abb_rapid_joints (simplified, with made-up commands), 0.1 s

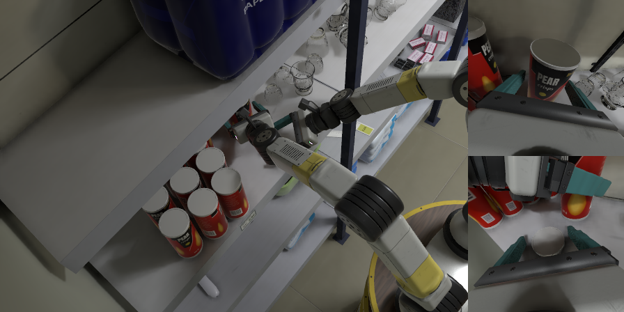R joints 1 19 12 114 86 22 62, 677 49 20, 59 62 -52, 73 -69 0, 102. L joints -4 23 3 98 85 10 78, 802 45 85, 82 -35 -46, -39 -92 0, 98. Camera 104 576 1199, 46 -30 -84, -74 -65 -17
T_ROB_R: MoveAbsJ [1.3,18.8,12.2,113.7,86.5,21.6,61.6], v10, fine, tool0;
T_ROB_R: g_MoveTo 102.3;
T_ROB_L: MoveAbsJ [-3.8,22.7,2.9,97.5,85.1,9.7,78.3], v10, fine, tool0;
T_ROB_L: g_MoveTo 98.0;

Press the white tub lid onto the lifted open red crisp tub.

T_ROB_R: MoveAbsJ [1.3,18.9,12.2,113.7,86.6,21.6,61.5], v10, fine, tool0;
T_ROB_R: g_MoveTo 80.4;
T_ROB_L: MoveAbsJ [-4.0,23.0,2.8,97.1,84.8,9.5,78.7], v30, fine, tool0;
T_ROB_L: g_MoveTo 73.0;
